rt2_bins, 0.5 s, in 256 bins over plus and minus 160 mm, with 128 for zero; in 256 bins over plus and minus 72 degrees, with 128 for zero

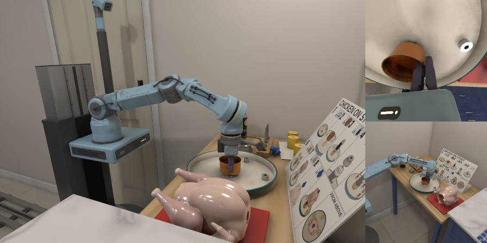R 740 -153 49, 0 0 -100, 28 -96 0, 4. Base. Camera 899 -835 401, -42 87 -26, 91 42 -5

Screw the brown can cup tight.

0 125 127 128 128 128 116 255 128 128 128
